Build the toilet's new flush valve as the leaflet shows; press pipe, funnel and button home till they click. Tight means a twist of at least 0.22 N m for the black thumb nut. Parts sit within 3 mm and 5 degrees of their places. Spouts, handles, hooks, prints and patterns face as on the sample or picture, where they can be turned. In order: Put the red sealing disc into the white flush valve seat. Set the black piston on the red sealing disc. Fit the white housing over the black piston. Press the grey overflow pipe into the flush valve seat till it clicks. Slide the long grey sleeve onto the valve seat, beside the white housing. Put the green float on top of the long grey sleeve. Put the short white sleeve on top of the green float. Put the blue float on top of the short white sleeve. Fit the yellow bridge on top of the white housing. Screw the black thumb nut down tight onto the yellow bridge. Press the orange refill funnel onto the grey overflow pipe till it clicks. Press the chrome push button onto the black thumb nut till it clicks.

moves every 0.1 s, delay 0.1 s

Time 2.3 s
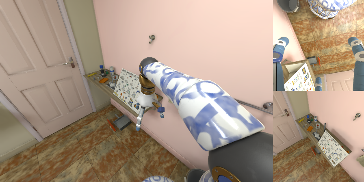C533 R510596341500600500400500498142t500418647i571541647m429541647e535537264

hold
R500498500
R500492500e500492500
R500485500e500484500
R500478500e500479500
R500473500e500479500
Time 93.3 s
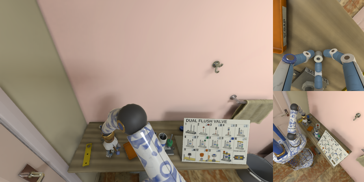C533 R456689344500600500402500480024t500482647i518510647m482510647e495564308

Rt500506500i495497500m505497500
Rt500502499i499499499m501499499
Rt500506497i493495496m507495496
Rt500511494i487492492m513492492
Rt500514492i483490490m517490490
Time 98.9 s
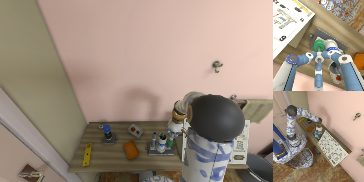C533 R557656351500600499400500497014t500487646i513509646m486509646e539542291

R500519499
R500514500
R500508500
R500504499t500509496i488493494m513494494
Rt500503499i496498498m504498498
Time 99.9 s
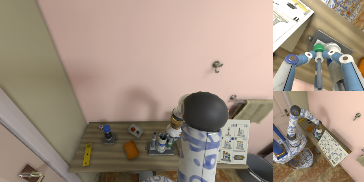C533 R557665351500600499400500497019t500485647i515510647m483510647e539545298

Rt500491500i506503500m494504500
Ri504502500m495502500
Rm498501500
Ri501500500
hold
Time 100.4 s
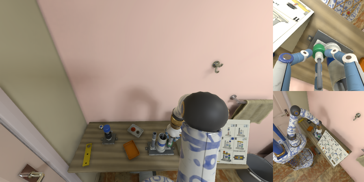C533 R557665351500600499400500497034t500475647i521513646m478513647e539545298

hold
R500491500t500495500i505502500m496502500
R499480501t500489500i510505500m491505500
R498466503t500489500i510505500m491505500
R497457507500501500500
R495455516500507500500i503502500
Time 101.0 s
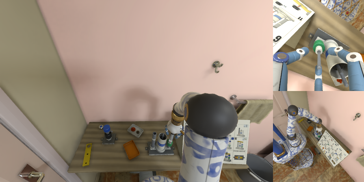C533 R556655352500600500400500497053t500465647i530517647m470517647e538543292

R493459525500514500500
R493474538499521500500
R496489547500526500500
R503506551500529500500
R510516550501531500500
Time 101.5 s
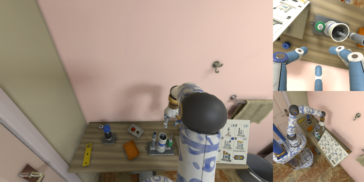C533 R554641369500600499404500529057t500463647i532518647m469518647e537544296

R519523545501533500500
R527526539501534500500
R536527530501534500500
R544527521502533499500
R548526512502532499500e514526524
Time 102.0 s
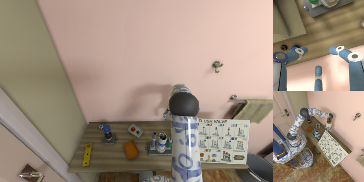C533 R566653390499600499437501578057t500463647i531518647m469518647e539559318

R549526506501530500500
R547529502501526500500
R544532498501521499500
R536534496501512499500
R527533496
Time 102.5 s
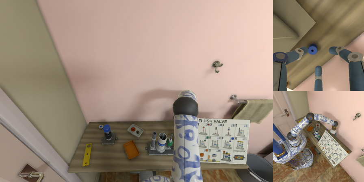C533 R590668392500600500478500598057t500463647i531518647m469518647e548572329

R516527496
R507519498500500500500
R501510499
hold
hold
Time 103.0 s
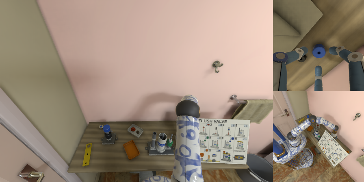C533 R596679391500600500480500598057t500463647i532518647m469518647e554579332

R500499500
R500500500
R501504502
R502510503
R502517503
R501520501
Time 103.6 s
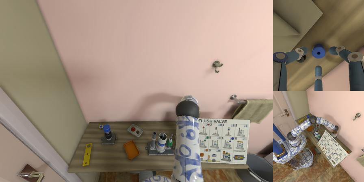C533 R596680391500600500480500598057t500463647i532518647m469518647e554581333

R500517500
R500511500
R500505500
R500502500
hold
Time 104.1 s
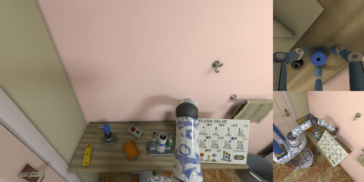C533 R597688392500600500480500598057t500463647i532518647m469518647e555585335

Rt500503500i498499500m503498500
Rt500505500i496498500m505497500
Rt500505500
Rt500505500i496498500m505497500
Rt500505500i496497500m505497500
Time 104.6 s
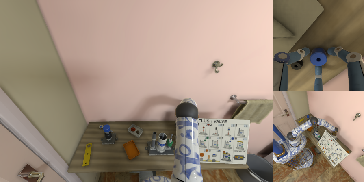C533 R597688392500600500480500598048t500468647i528516647m473516647e555585335

Rt500505500i496497500m505497500
Rt500505500i496498500m505497500
Rt500505500i496498500m505497500
Rt500503500i496498500m505497500
Rt500503499i496498499m504497498
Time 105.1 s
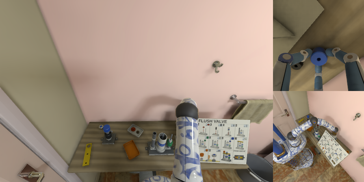C533 R597688392500600500480500598036t500475647i524514647m479512647e555585335

Rt500508496i490494495m510494494
Rt500513494i484491492m516491491
Rt500514494i484491492m517490491
Rt500513495
hold
Rt500509497i489494496m511493496
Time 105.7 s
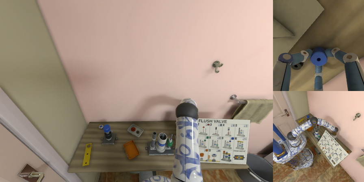C533 R597688392500600500480500598033t500476646i522513646m480512646e555585335

hold
R499498500
R497491498m511493495
R493482496
R482473491
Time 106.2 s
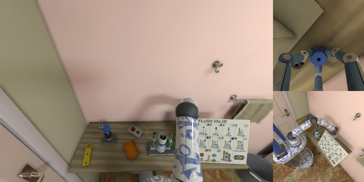C533 R596686391500600500480500598033t500476646i523513646m480512647e555584334

R471468487e475467485
R462465486500496500500t500510496i488493495m512493494e470465482
R458464489500491500500t500511496i486492494m514492493
R457464491499483500500t500512495i485492493m515491492
R457464491499476500500t500513494i484491492m515490492
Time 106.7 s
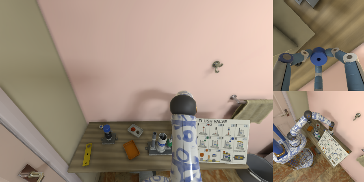C533 R579669385500600501471499596033t500476646i523512646m480512646e543567326

R459464489499470500500
R461463485499467500500t500513495
R467463477499466500500
R472464469499466500500
R480467460499466500500
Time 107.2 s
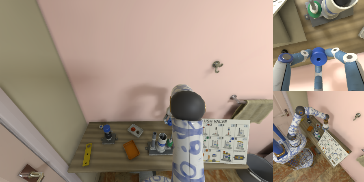C533 R559650376501600501425500566033t500476646i522512646m480511646e536552309

R488473454499467501500
R496482454499471501500
R502492458499477500500
R504502470499484500500
R504507482498490500500
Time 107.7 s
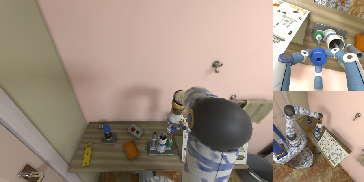C533 R555640355500600501402500521033t500476646i522512646m480511646e537540286

R503507493
hold
R500500499500500500500
hold
hold
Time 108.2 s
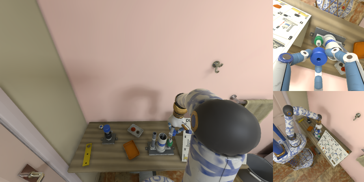C533 R556642351500600500401500515033t500476646i522512646m480511646e538540283

hold
R500502500
R501504499500500499500
R501506499
R500506500
R500506500
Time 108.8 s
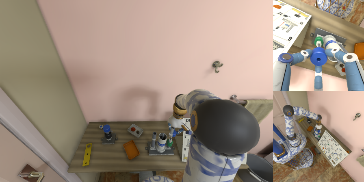C533 R556644351501600500401501515033t500476646i522512646m480511646e538540284

R500505500
R500505500
R500506499
R500498500
R500495499
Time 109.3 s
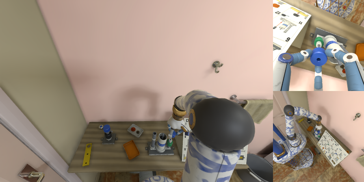C533 R556647351501600500401501515033t500476646i522512646m480511646e538540285

hold
hold
hold
hold
R502501501
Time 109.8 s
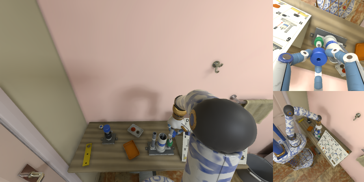C533 R556645351501600500401501515033t500476646i522513646m480511646e538540284

R503502501
R501502502
R499501502
R497500501
R497500499501500500500t500509496i490494496m511494495
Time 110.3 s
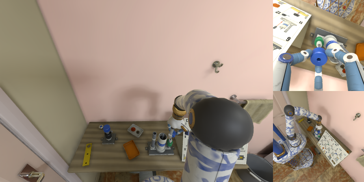C533 R556646352501600500401501515033t500476646i522513646m480511646e538540286

R498500497
R499500496t500511495i488493495m513493494
R500500496t500512495i487493494m514492493
R502500496t500514494i485491493m516491492
R503500498t500513495m517491492
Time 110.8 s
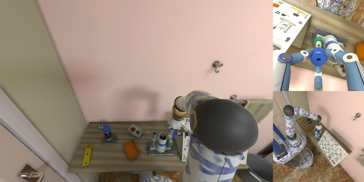C533 R556646351501600501401501515033t500476646i522513646m479511646e538540284

R503500499
R501500500
R499501500
hold
Rt500508497i491493496m512493495
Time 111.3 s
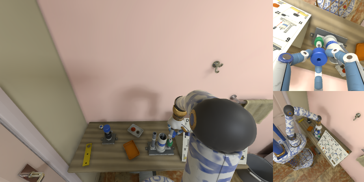C533 R556646351501600501401501515033t500476646i522513646m479512646e538540284

hold
hold
R500507499t500511496i488492495m514492494
R500515500t500512495i486491493m516491492
R500522500t500513495i485491493m517491492
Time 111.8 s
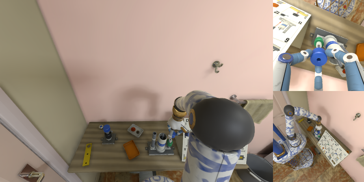C533 R556648351501600501401501515033t500476646i522513646m479512646e538540285

R500525499
R500522499
R500516499
R500509499500500500500
R500505500t500510496i489493495m513493494
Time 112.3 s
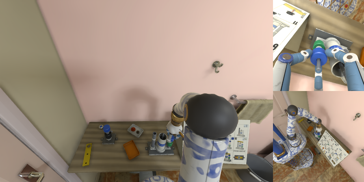C533 R556659351501600501401501515033t500476646i522513646m480512646e538542292

Rt500503499i496497499m504497499
Rt500499500i501500500m499500500
Rt500499500i501501500m499501500
Rt500498500i501501500m499501500
Rt500498500i502501500m499501500
Rt500494500i505503500m494503500
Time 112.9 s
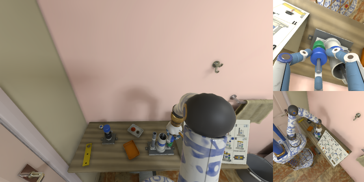C533 R556659351501600501401501515037t500474646i524514646m478513647e538543293

Rt500493500i505503500m493504500
hold
hold
hold
hold
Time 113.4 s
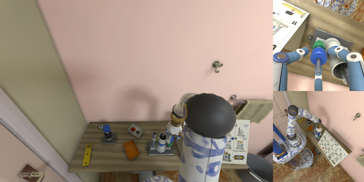C533 R556659351501600501401501515051t500466646i529517646m471517647e538543293

R500492499
R499482499
R497469499500502500500
R493461498500505500500
R482459497500510500500
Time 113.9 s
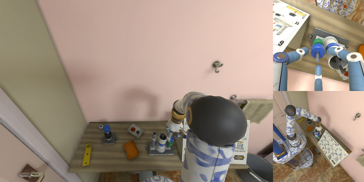C533 R556650351501600501401501517052t500466646i529517646m470517647e538541288

R471463496499513501500
R461470500499515501500
R457477503499515501500
R458484502500513501500
R463492499500511501500
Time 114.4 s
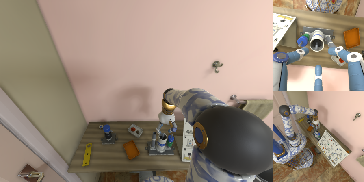C533 R538634350501600500408500540052t500466646i529517646m470517647e536538276

R474500498500507501500
R485506499
R494506499500501500500
hold
hold
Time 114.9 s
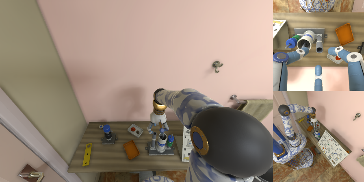C533 R528634349501600500412500548052t500466646i529517646m470517647e534538276

hold
Ri501500500
Rt500493502i506504502m494504502
Rt500477505i520511505m481511504
Rt500463502i533519502m468519502
Rt500464499i534519498m466519498
Rt500475496i523513496m476514496
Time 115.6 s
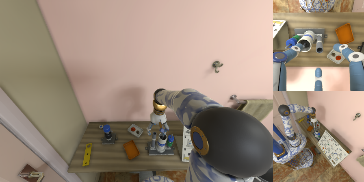C533 R528634349500600500412500548095t500443651i548528651m453527651e534538276

hold
Rt500495498
hold
R499499500t500505499i498499499m502499499
R494495499t500513499i493496499m507496499
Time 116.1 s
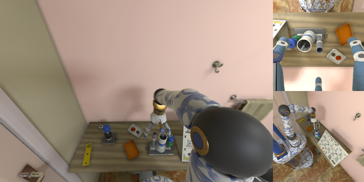C533 R528634349500600500412500548142t500418647i570540647m429541647e534538276

R486491498i491495499m510494499
R471495495t500509500i491495500m509495500
R458504493500502500500t500506500i490494500m510494500
R451513492500506500500t500505500i490494500m510494500
R450519491500510501500t500504500i490494500m510494500
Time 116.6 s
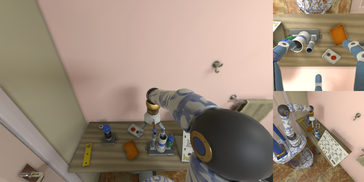C533 R517633348501600500413501549118t500434647i558533647m442534647e533538275

R451524491500514501500t500505500i490494500m510494500
R453526491500515501500t500507500i490494500m510494500
R453528491500516501500t500508500i490494500m510494500
R454528491500517501500t500509500i490494496m510494496
R454528491500518501500t500509500i489494492m510494492
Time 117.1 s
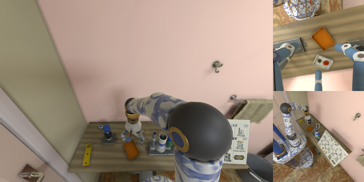C533 R492645343501600500427501568088t500443646i543524647m457525647e525540282

R454528490500518501500t500508500i493497494m507496494
R453528490500517501500t500509497i496498494m505498494
R453527490501517501500t500511493i497498495m504498495
R453526490501517501500t500511490e465516509
R452525490500516501500t500505494e463518507
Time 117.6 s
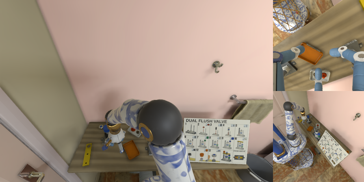C533 R467660337501600500452501588059t500458643i531518637m469518637e510547291

R452525490500515501500t500503495
R452524491501513501500t500501502i497498499m503498499
R452523491501509501500t500499502i500501500m499500500
R451523490500505501500t500501500i500500499m500500499
R451524491500503501500t500501497i502501500m498501500
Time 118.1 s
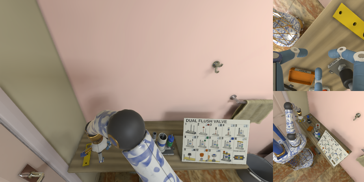C533 R442673332501600500475500597051t500464638i528516635m472516635e491558294

R452523491
R457522492
R463520494
R474517496
R484513498
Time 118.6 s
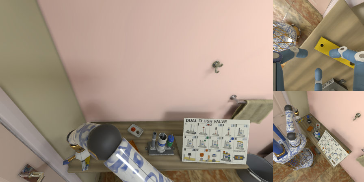C533 R419685327501600499478501597053t500465635i530517635m470517635e475574294

R493507499
hold
hold
hold
hold
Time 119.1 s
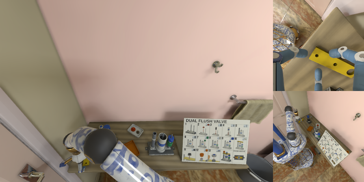C533 R414688326500600500478500597053t500465635i530517635m470517635e472578294

hold
R501501500
R501503501500499500500
R501505501
R501505500
R501505499
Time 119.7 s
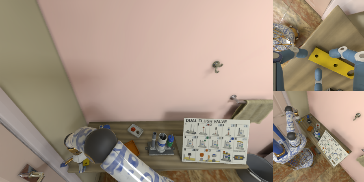C533 R415690326500600500477500597053t500465635i530517635m470517635e472578294

R500504500
R500504500
R500504500
R500505500
R500505500
